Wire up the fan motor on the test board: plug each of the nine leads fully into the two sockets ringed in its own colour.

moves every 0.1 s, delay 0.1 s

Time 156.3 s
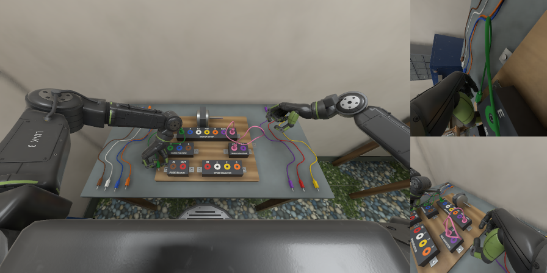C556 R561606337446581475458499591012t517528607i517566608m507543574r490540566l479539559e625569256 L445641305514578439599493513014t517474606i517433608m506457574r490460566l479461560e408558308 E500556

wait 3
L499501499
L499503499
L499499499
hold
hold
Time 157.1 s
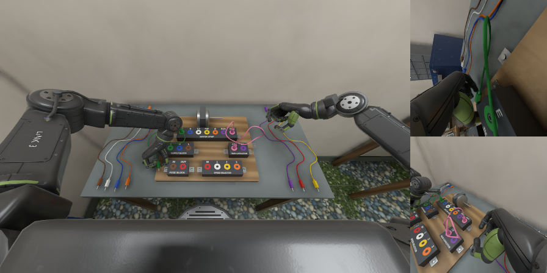C556 R561606337446581475458499591012t517528607i517566608m507543574r490540566l479539559e625569256 L445641305514578439599493513014t517473606i517433608m506457574r490460566l479461560e408559308 E500556

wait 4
Lt500500501
hold
hold
L499498500
L499495502
L499492504
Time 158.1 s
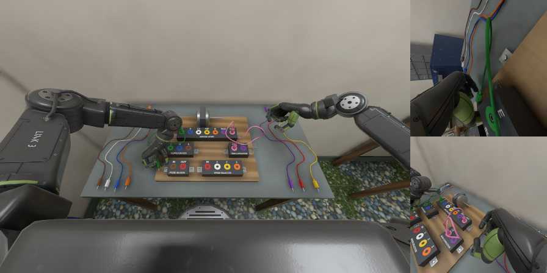C556 R561606337446581475458499591012t517528607i517566608m507543574r490540566l479539559e625569256 L445641305514578439599493513014t517473607i517433608m506457574r490460566l479461560e408558308 E500556

L499490505500501500500
L498489505
L499491505t500500499
L499494503
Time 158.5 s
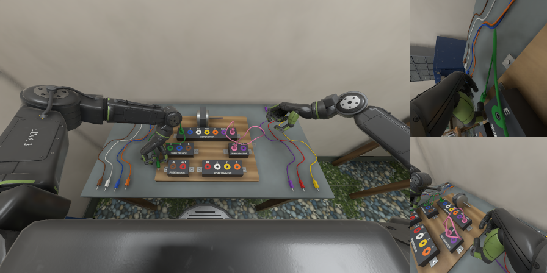C556 R561606337446581475458499591012t517528607i517566608m507543574r490540566l479539559e625569256 L445637307513578439599493512014t517474607i517433608m506457574r490460566l479461560e408556309 E500556

L499496501
hold
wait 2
L499500498
L500501496500502500500
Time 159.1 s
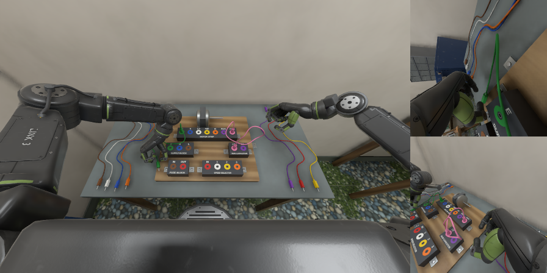C556 R561606337446581475458499591012t517528607i517566608m507543574r490540566l479539559e625569256 L444635308513578439599493513014t517473606i517433608m506457574r490460566l479461560e408555309 E500556

L500501494501503500500
L500501493501503500500
L499501493501502500500
L499502494501502500500
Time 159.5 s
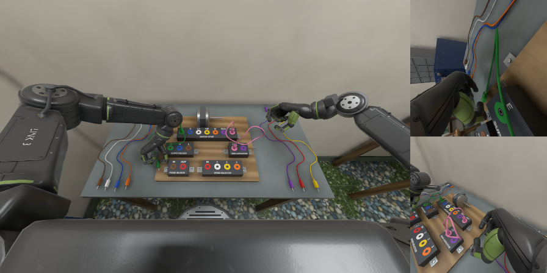C556 R561606337446581475458499591012t517528607i517566608m507543574r490540566l479539559e625569256 L445636306511579439599493509014t517473606i517433608m506457574r490460566l479461560e408556309 E500556

L499502495500502500500
L500503497
L500505499
L499505499
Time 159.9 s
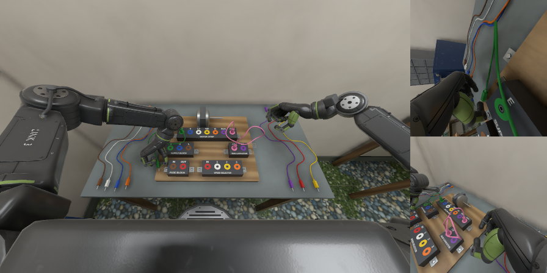C556 R561606337446581475458499591012t517528607i517566608m507543574r490540566l479539559e625569256 L445637305510579439600493507014t517473606i517433608m506457574r490460566l479461560e408556309 E500556

L499505499
L499505499
L499505499
L499505499
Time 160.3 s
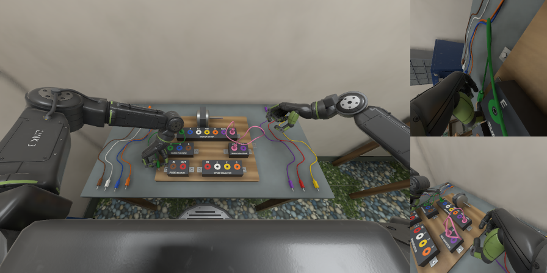C556 R561606337446581475458499591012t517528607i517566608m507543574r490540566l479539559e625569256 L445640304510579439600493507014t517473606i517433608m506457574r490460566l479461560e409558309 E500556

L499505499
L499499499
hold
Lt501501501
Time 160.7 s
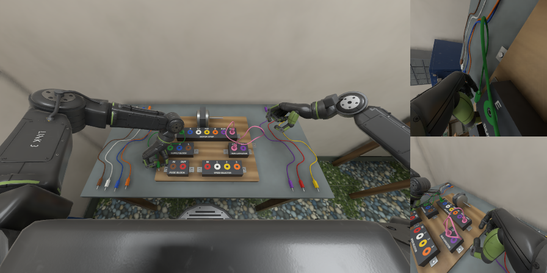C556 R561606337446581475458499591012t517528607i517566608m507543574r490540566l479539559e625569256 L445641305510579439600493507014t516473605i517433608m506457574r490460566l479461560e409559309 E500556

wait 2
Lt501500501
hold
L500501500
L500504499
L499499499
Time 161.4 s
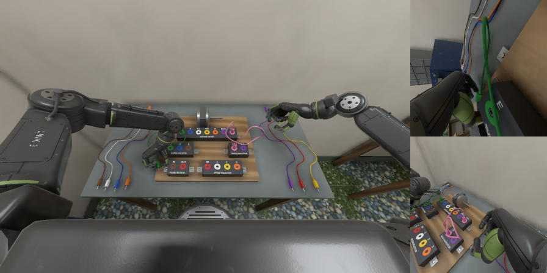C556 R561606337446581475458499591012t517528607i517566608m507543574r490540566l479539559e625569256 L445641305510579439600493507014t517473606i517433608m506457574r490460566l479461560e409559309 E500556

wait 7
Lt501501500
hold
L499499500t500501500
L499496501
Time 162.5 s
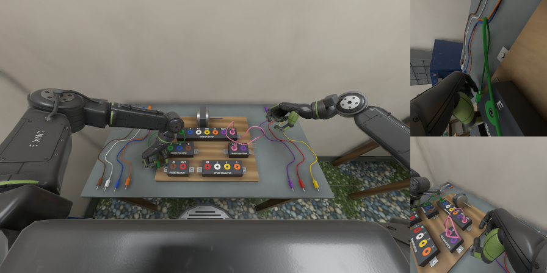C556 R561606337446581475458499591012t517528607i517566608m507543574r490540566l479539559e625569256 L445641305510579439600493507014t517474606i517433608m506457574r490460566l479461560e409559309 E500556

L499493503501500500500
L499491504
L498489505
L498490505
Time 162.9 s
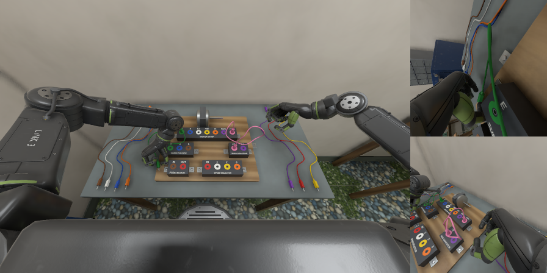C556 R561606337446581475458499591012t517528607i517566608m507543574r490540566l479539559e625569256 L445639306509579440600493507015t517474607i517433608m506457574r490460566l479461560e408557309 E500556

L498493504
L499496501
hold
L499499499
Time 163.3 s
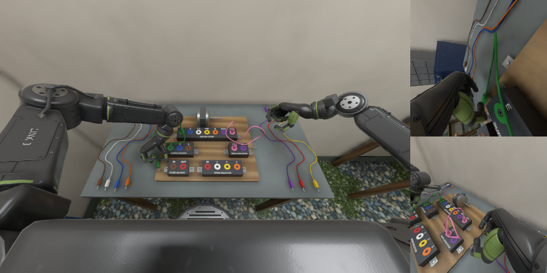C556 R561606337446581475458499591012t517528607i517566608m507543574r490540566l479539559e625569256 L444636308510579440600493507015t517474607i517433608m506457574r490460566l479461560e408555309 E500556

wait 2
L499501499
L499503498
L498505498
L498505498500501500500
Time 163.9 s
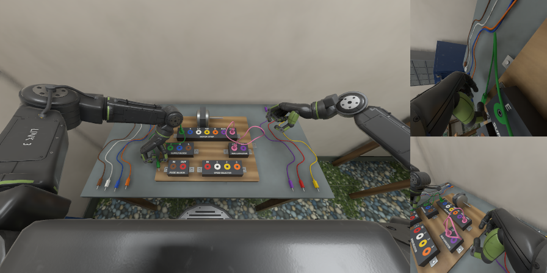C556 R561606337446581475458499591012t517528607i517566608m507543574r490540566l479539559e625569256 L444636308510579440600493507015t517474607i517433608m506457574r490460566l479461560e408556309 E500556

L499505499
L499505499
L499505499
L499505499
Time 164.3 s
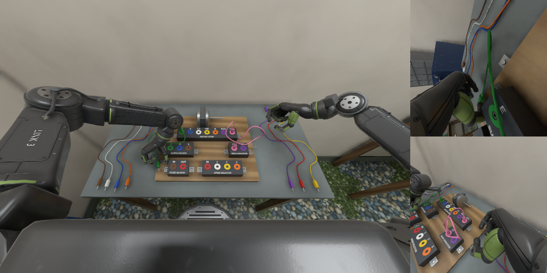C556 R561606337446581475458499591012t517528607i517566608m507543574r490540566l479539559e625569256 L444639308509579440600493506015t517474607i517433608m506457574r490460566l479461560e409557309 E500556

L500505499
L500505499
L499504499
L499499499
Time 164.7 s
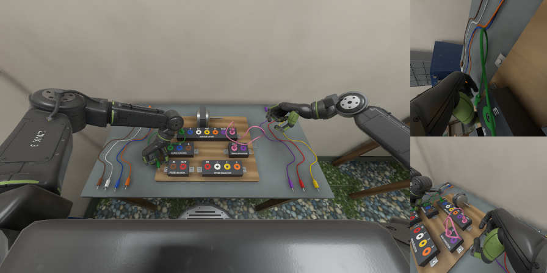C556 R561606337446581475458499591012t517528607i517566608m507543574r490540566l479539559e625569256 L444641308509579440600493506015t517474606i517433608m506457574r490460566l479461560e409559309 E500556

hold
Lt501500501
L499499499
hold
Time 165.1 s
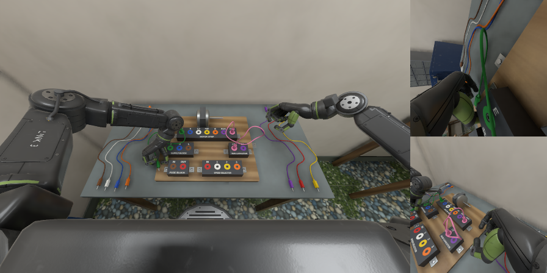C556 R561606337446581475458499591012t517528607i517566608m507543574r490540566l479539559e625569256 L444641308509579440600493506015t517474607i517433608m506457574r490460566l479461560e409559309 E500556

hold
L499500497t501495500i501505500
L499501496i500505500
L499501496i500505500
Li500505500
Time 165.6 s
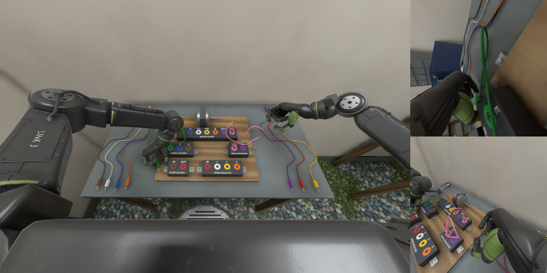C556 R561606337446581475458499591012t517528607i517566608m507543574r490540566l479539559e625569256 L444641307509579440600493506009t517471606i518437608m507457574r490460566l479461560e409559309 E500556

Li501505500
Lt501498501i501505500
Lt501497501i501505500
Lt501497499i501504498
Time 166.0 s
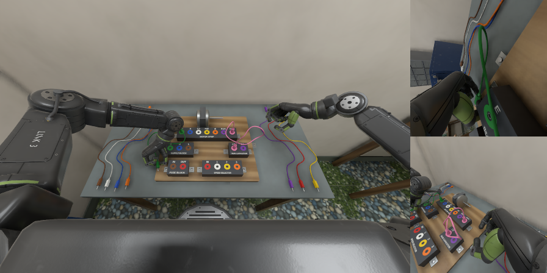C556 R561606337446581475458499591012t517528607i517566608m507543574r490540566l479539559e625569256 L444641307509579440600493506005t517469606i519442608m507457574r490460566l479461560e409559309 E500556

Lt502486493i502512491m500500497r500500498l500500498
Lt503478487i504519485r500500497l501500497
Lt504476485i503521484m500500497r500500497
Lt504478487i501521486m500500497r500500497l501499497
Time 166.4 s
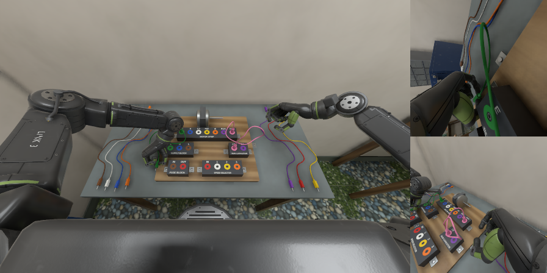C556 R561606337446581475458499591012t517528607i517566608m507543574r490540566l479539559e625569256 L444641307509579440600493506000t516465605i521444606m507457572r490460564l479461558e409559309 E500556

Lt504482490i503519488m500500497r500500497
Lt504485492i503516490m500500497r500500497l500500498
Lt504483490i504519487m500500497r500500497l500500498
L499498499t504480487i505521484m500500497l500500498
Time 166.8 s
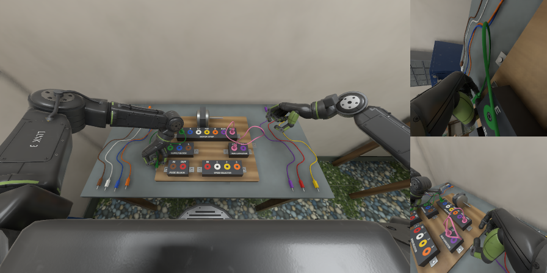C556 R561606337446581475458499591012t517528607i517566608m507543574r490540566l479539559e625569256 L444641307509579440600493506000t517465605i519444608m507456568r490460560l479460555e409559309 E500556

L499495499t505477485i506523482m500500497r500499497l500499498
L499490500501501500500t504479487i505522484m500500497l500499498
L499485500503503500500t503483490i504518487m500500497r500499497l500499498
L497480502507506500500t501487493i503515491m500500497l500499498
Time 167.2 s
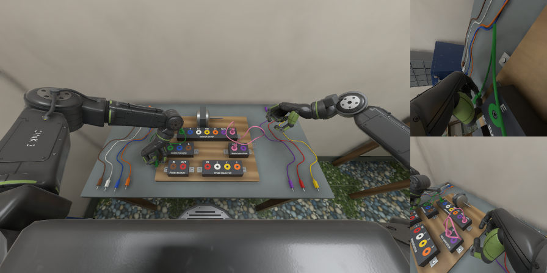C556 R561606337446581475458499591012t517528607i517566608m507543574r490540566l479539559e625569256 L444638307508580441600493504000t518465605i519444608m507456564r490459557l479459552e408558308 E500556

L493476504511509500500t501490495i502512493m500499498r499499498
L490475507515512500500l500499499
L488475510519515499500m500499500r499498500
L488475512521517497500
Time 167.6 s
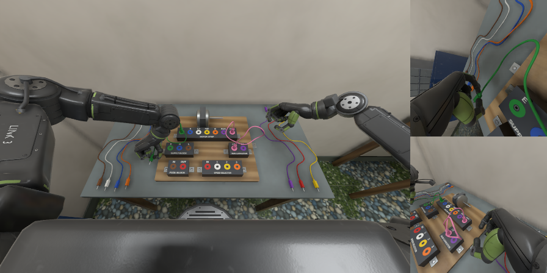C556 R561606337446581475458499591012t517528607i517566608m507543574r490540566l479539559e625569256 L441629310500590456599494488000t517465606i523444608m507456562r490458555l478458550e404549307 E500556

L489475513521518496500t503489494i498513492
L492476515520518494500e478478483
L496476516520518493500t503490494i499512492e477480481
L501476520519517491500t502489494i501513492
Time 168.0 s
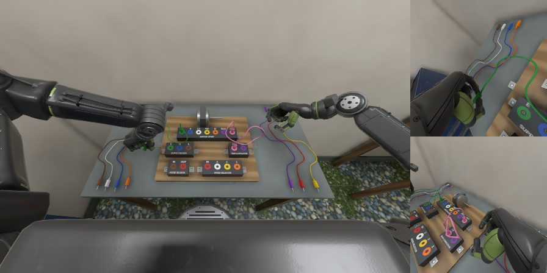C556 R561606337446581475458499591012t517528607i517566608m507543574r490540566l479539559e625569256 L437619318500599487591495459001t518465606i519444608m507455562r490457556l478458550e394539301 E500556

L504476525519518490500i502512493
L507479529518518489500
L509482530517518487500t502486492i502515490l500500501
L512487526517518486500t502484491i501517488e478507475
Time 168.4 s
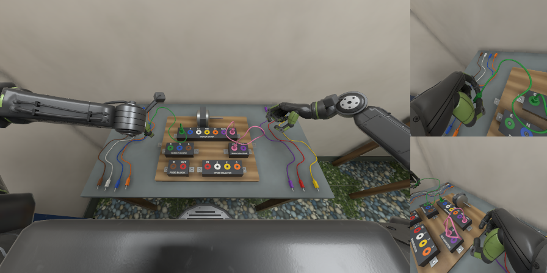C556 R561606337446581475458499591012t517528607i517566608m507543574r490540566l479539559e625570257 L440609331515598513576496435001t518465606i522444608m507455562r490457556l478458550e384535291 E500556

L515492521516519485500t503481489i502519486e478509475
L517499512515519483500t503479486i504521484
L516505503514518482500t504476484i506523482l501500500
L516513490511518481500
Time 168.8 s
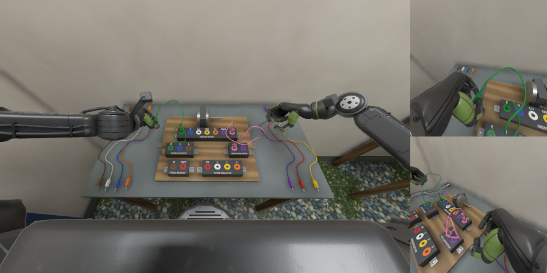C556 R561606337446581475458499591012t517528607i517566608m507543574r490540566l479539559e625570256 L448607340543586527554499416000t518465605i519444608m507455562r489457556l478458551e375540280 E500556

L516517480510518481500i506523482
L513521475508516483500
L510524474505513485500
L507524478503509489500e496525482
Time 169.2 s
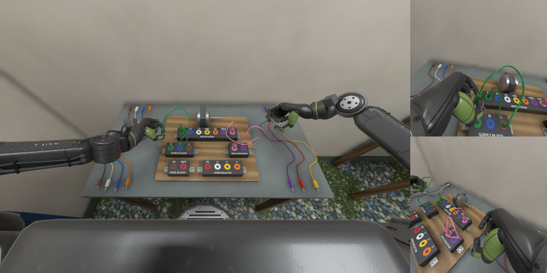C556 R561606337446581475458499591012t517528607i517566608m507543574r490540566l479539559e625570257 L456614332569568523531501405000t519465605i519444608m507455562r489457556l478458551e368551267 E500556

L505522485502506494500e498521489
L502516492501503497500t502479487i505521484e500514495
L501509497t501483490i504518487m500499499r500499498l500500499
L500505499t500487493i503514491m500499498
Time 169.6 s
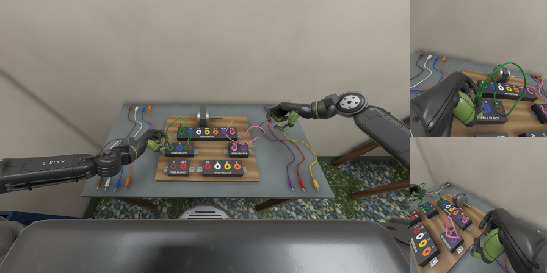C556 R561606337446581475458499591012t517528607i517566608m507543574r490540566l479539559e625570257 L458622326577561519524501403000t519465605i519444608m507455562r489457556l478458551e367559262 E500556

Lt500490495i502512493m500499499
hold
Lm500501501r500500501
hold
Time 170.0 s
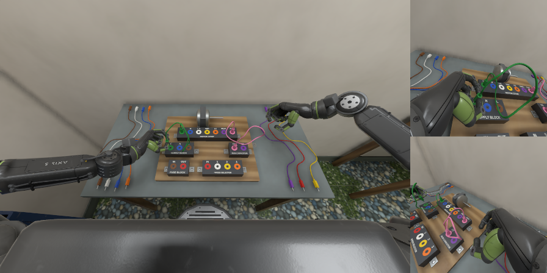C556 R561606337446581475458499591012t517528607i517566608m507543574r490540566l479539559e625570257 L458623326577561519524501403001t517465606i523444608m507454561r490456554l478458550e367560262 E500556

hold
hold
hold
hold
